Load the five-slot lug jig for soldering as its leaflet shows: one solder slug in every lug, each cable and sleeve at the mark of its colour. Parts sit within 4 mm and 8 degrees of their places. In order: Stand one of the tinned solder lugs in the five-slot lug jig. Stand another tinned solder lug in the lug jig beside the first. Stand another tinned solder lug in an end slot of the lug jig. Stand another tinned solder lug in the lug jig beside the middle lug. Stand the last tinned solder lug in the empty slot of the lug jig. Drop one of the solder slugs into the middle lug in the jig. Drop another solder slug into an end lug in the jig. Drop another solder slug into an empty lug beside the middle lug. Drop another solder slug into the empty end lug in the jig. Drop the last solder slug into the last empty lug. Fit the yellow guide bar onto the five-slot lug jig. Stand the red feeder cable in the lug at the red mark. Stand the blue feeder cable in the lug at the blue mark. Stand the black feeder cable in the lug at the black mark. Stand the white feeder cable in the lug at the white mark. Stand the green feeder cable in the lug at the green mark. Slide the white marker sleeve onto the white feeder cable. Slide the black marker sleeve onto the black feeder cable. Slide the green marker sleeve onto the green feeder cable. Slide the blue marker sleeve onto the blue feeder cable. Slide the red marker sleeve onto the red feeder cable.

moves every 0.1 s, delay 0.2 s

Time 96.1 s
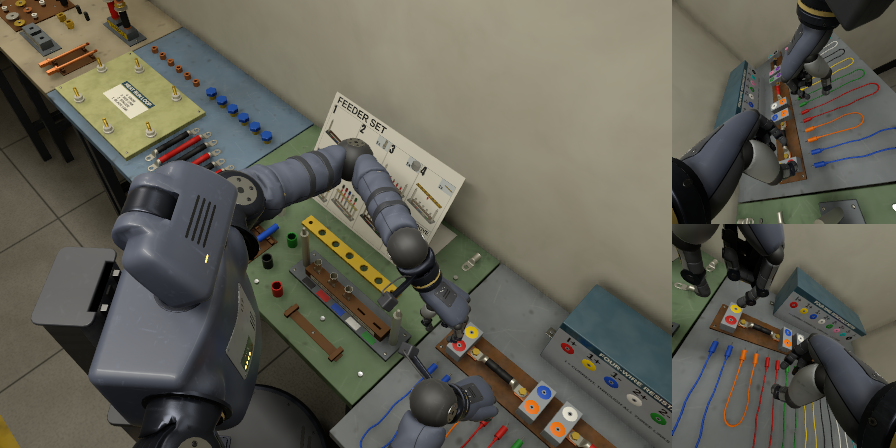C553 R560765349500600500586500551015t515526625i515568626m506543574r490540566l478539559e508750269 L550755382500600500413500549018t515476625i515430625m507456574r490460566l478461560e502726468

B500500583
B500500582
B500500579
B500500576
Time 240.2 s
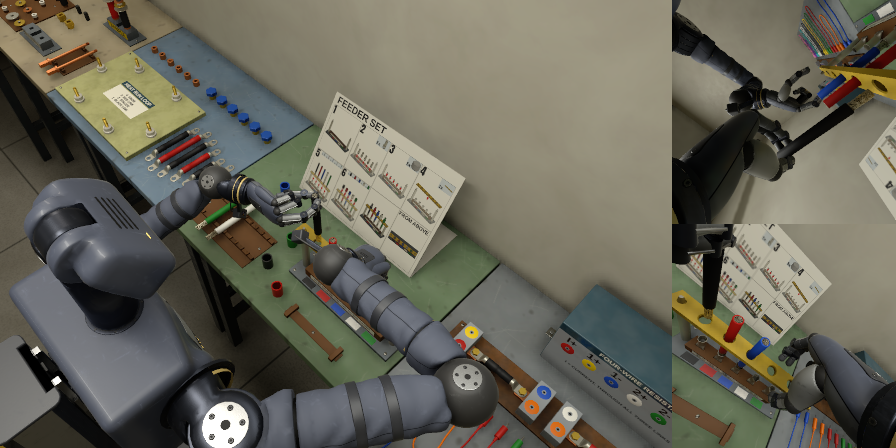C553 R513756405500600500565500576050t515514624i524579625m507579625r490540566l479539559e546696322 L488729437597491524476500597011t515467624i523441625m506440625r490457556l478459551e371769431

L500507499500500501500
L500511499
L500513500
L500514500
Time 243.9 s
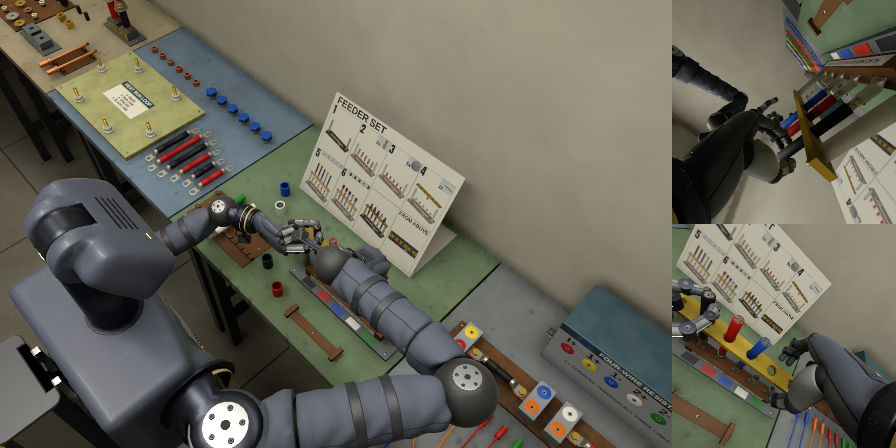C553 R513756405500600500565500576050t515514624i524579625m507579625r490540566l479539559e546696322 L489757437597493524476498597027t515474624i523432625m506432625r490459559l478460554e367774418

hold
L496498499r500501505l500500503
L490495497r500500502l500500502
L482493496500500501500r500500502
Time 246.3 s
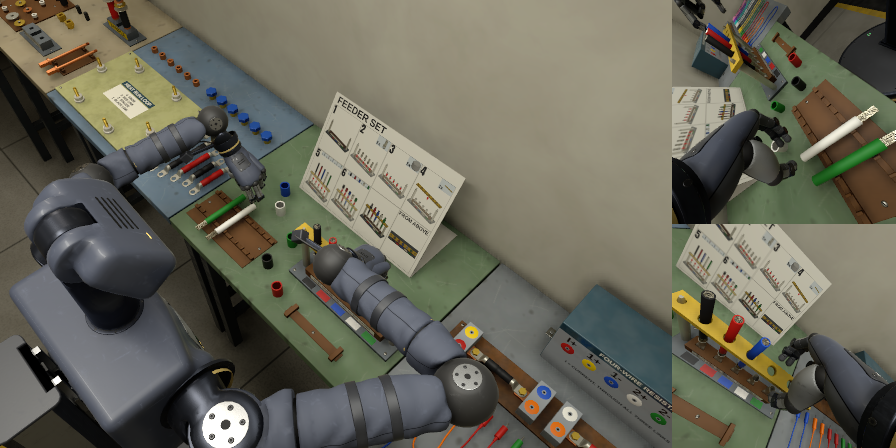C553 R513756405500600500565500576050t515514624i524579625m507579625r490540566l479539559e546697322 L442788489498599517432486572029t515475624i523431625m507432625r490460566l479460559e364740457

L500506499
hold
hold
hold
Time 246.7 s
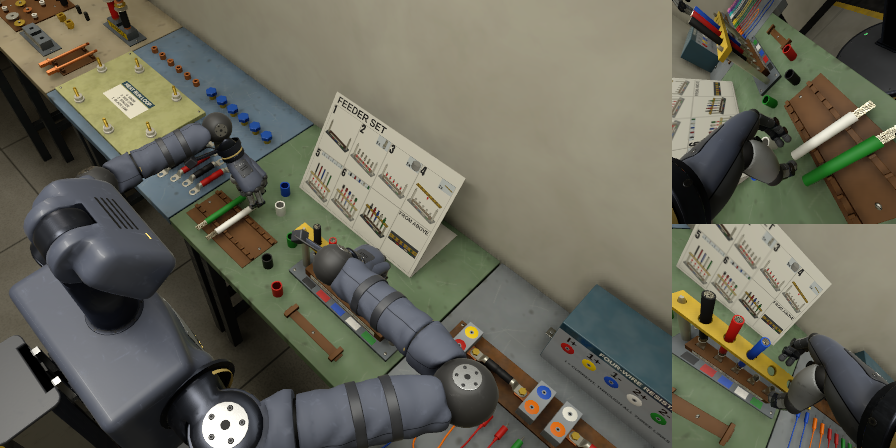C553 R513756405500600500565500576050t515514624i524579625m507579625r490540566l479539559e546697322 L442790489498598518431486571029t515475624i523431625m507432625r490460566l479460559e364741457

L500505500
L499511500499500499500
L499515500
L500516500
L500515500
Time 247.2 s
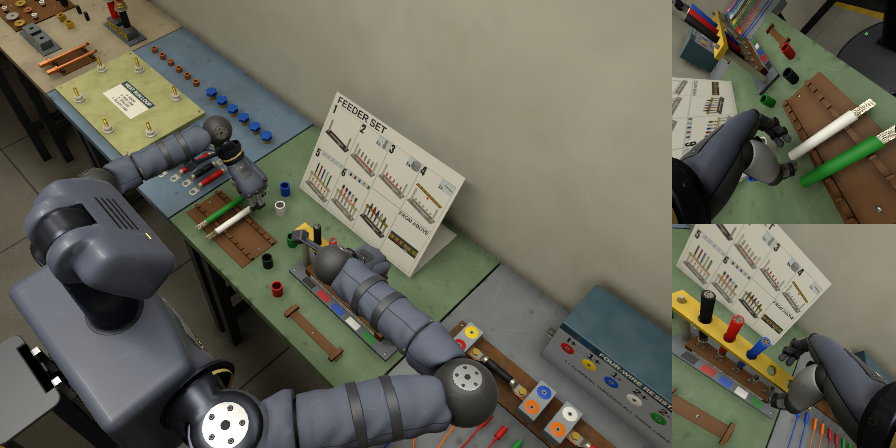C553 R513756405500600500565500576050t515514624i524579625m507579625r490540566l479539559e546697322 L442794489498599517431487572029t515475624i523431625m507432625r490460566l479460559e365743456

L500512500
L500509500
L500506499
L500503500
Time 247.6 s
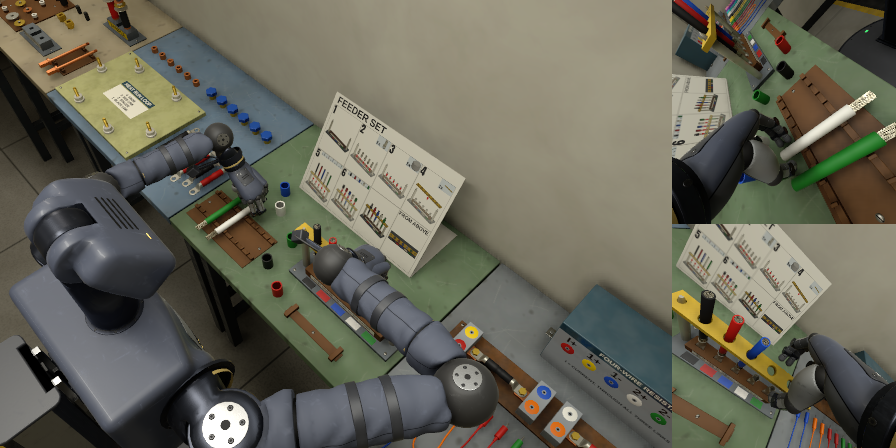C553 R513756405500600500565500576050t515514624i524579625m507579625r490540566l479539559e546697322 L442800489498599517431487572029t515475624i523431625m507432625r490460566l479460559e366745455

L500501500
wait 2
Lt500495500i500504500m500505500
hold
Lt500495500i500505500m500505500
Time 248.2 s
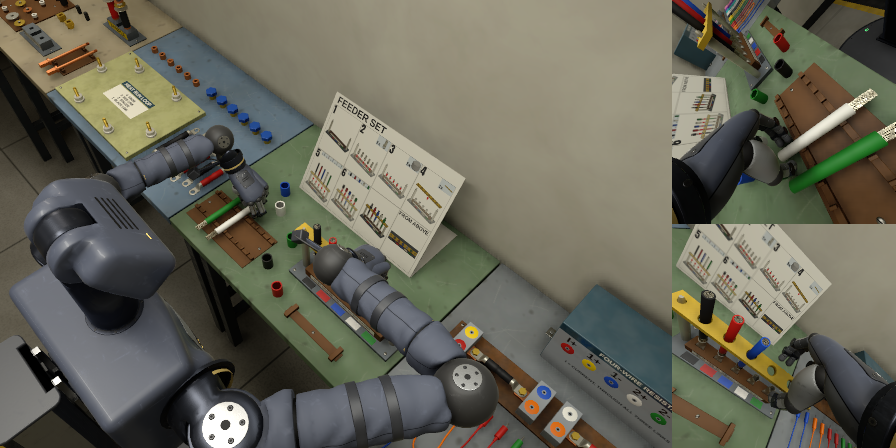C553 R513756405500600500565500576050t515514624i524579625m507579625r490540566l479539559e546697322 L442800489498599517431487572027t515474624i523432625m507433625r490460566l479460559e366745455

Lt500496500i500505500m500505500
Lt500496500i500505500m500505500
Lt500496500i500505500m500505500
Lt500501500i500505500m499500500
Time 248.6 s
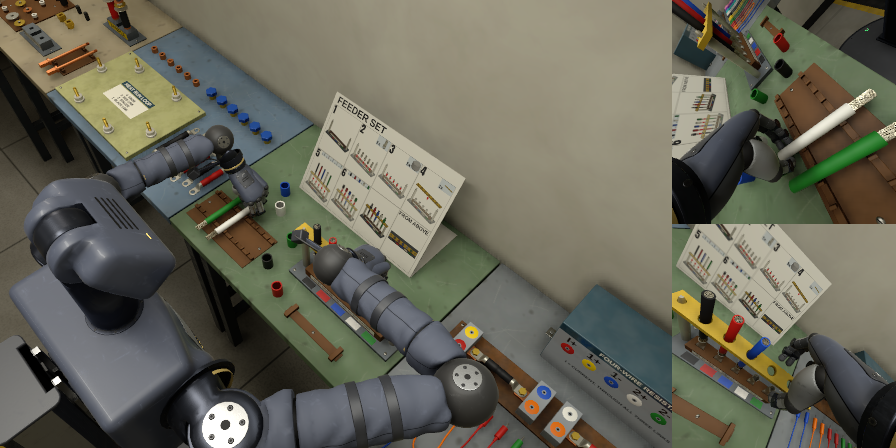C553 R513756405500600500565500576050t515514624i524579625m507579625r490540566l479539559e546697322 L442800489498599517431487572016t515469624i523439625m507439626r490460566l479460559e366745455

Lt500494498i500502499m499503498
Lt501484495i499506497m499507496r500500497l500500498
Lt503475491i498510496m500512495
R503500496500499500500 L500495500t503475491i498511496m500512495r500500497l501500497
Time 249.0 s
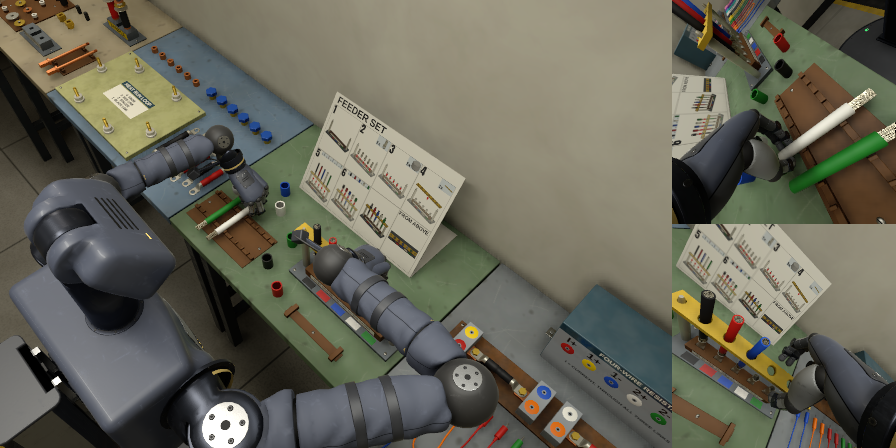C553 R513756405500600500565500576050t515514624i524579625m507579625r490540566l479539559e546697322 L442800489498599517431487571013t515468624i524440625m506440625r490460566l479460559e366745455

R510500489500496500500 L500487500i498512496r500500497
R519500480500491500500 L501477499501500500500l501499498
R527500472500486500500 L502467497502499500500r500500497l500500498
R533500464500482500500 L505457493503497500500t502476490l500500498
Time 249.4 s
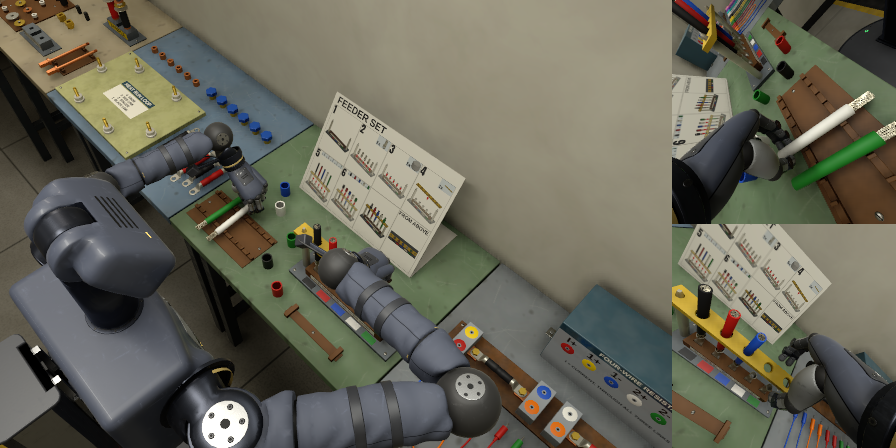C553 R517756401500600499560500580050t515514624i524579625m507579625r490540566l479539559e547697314 L442796489498599517431487571012t516467624i524440625m507441625r490460562l479460556e365743456

R537499460501478501500e490497426 L511450487505495501500r500499497l500500498e495492503
R536499461501478501500 L517448480507493501500e501487508
R532499466500482500500 L523449474508492502500i498513495r500499497l500499498
R525500474500486499500 L528452470509491503500
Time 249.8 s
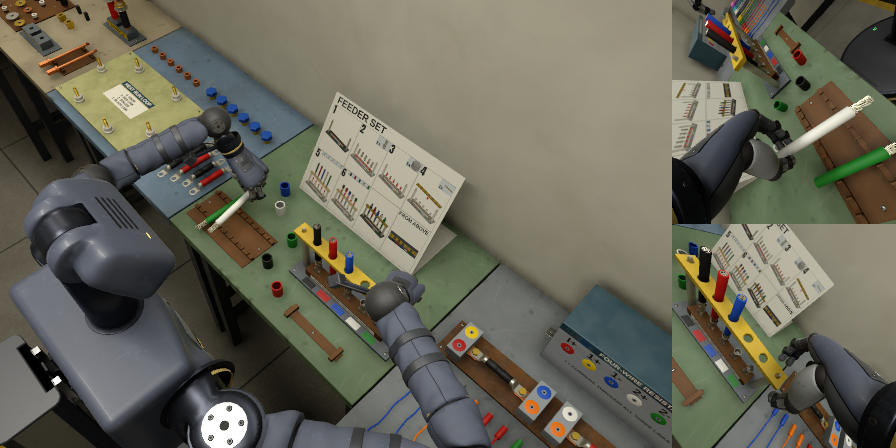C553 R534756384499600500531500595050t515514624i524579625m507579625r490540566l479539559e543696284 L447773483496596526426479564011t516467624i524440626m507441625r490459558l479460553e363738458

R518500482500491499500 L532456466509490502500
R511501489500495500500 L534460463510490501500r500499499l500499499
R505500495 L534462461512491499500
L535464459514493496500
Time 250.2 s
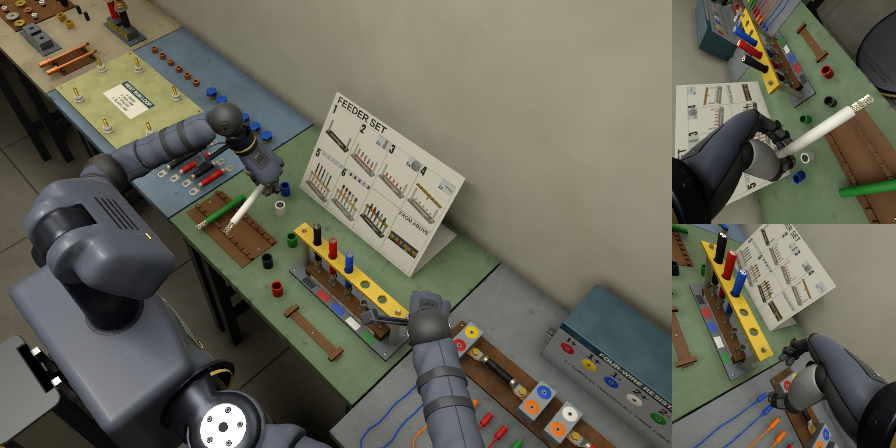C553 R541756377500600500520500598050t515514624i524579625m507579625r490540566l479539559e539697273 L459756471489592538419470551011t516467624i524440625m507441625r490459557l478459552e375736462

L535467458515495493500
L535470457517498490500
L535471456520501486500
L534474457521504483500
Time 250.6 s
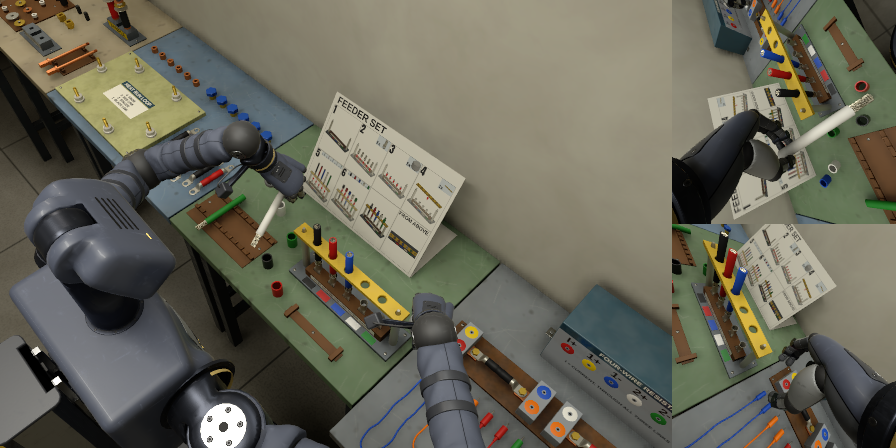C553 R541756377500600500520500598050t515514624i524579625m507579625r490540566l479539559e539697273 L474741454494581558413468537011t516467624i524440625m507441625r490458556l478458551e396734463

L533477459522506482500
L531480462522508481500
L530482463521509481500
L529485464520509481500
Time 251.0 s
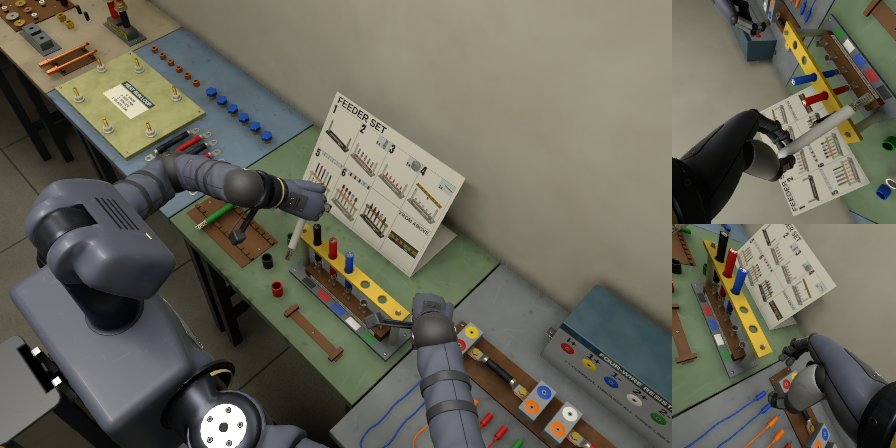C553 R541756377500600500520500598050t515514624i524579625m507579625r490540566l479539559e539697273 L492729435522553582409482536011t516467624i524440625m507441625r490458556l478458551e414732460

L528487466520509482500
L526490469518508484500
L523492473515507486500t501477491i497513495r499499499
L521495476513506488500
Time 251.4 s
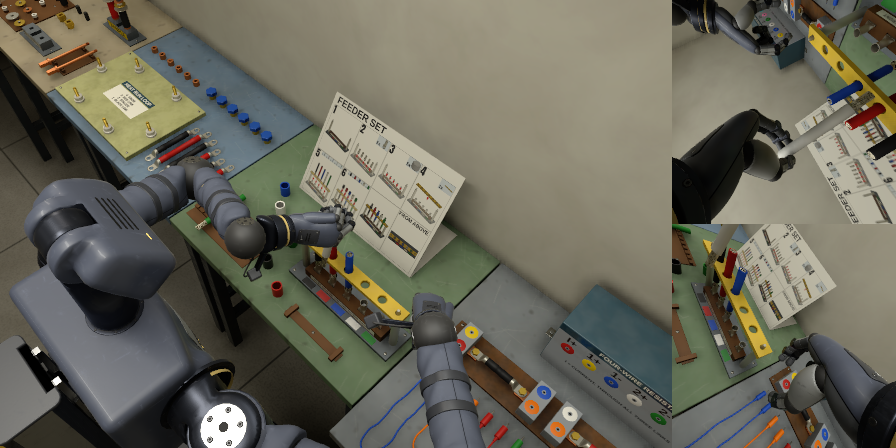C553 R541756377500600500520500598050t515514624i524579625m507579625r490540566l479539559e539697273 L503724422540524588410492543011t516467624i524440625m507440625r490458556l478458551e424732454

L520497478512505490500
L519504479511505490500
L517513481511505490500
L512518486508504493500
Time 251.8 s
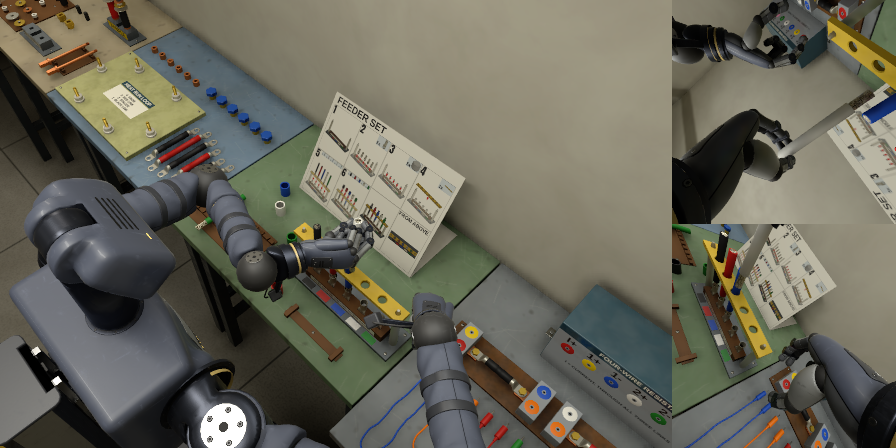C553 R541756377500600500520500598050t515514624i524579625m507579625r490540566l479539559e539697273 L512722412549500587413498549011t516467624i524440625m507440625r489457556l478458551e430734450

L505518494504502496500e499506497
L500513499
L499506501
hold
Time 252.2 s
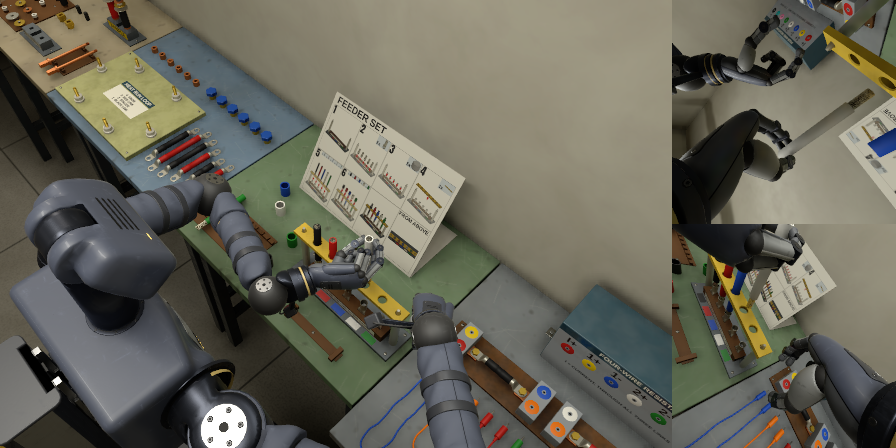C553 R541756377500600500520500598050t515514624i524579625m507579625r490540566l479539559e539697273 L516729408552490585415500552011t516467624i524440625m507440625r489457556l478458551e431737448

hold
L500500499500500502500
L500500499500500504500
L499502499
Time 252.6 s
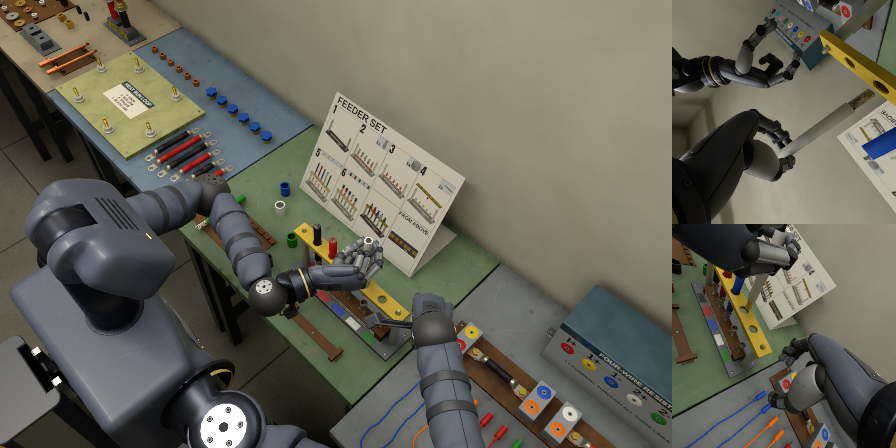C553 R541756377500600500520500598050t515514624i524579625m507579625r490540566l479539559e539697273 L516730408552491585415499552011t516467624i524440625m507440625r489457556l478458551e430737448

L499505499500500502500
L499509500
L500511500
L500513501
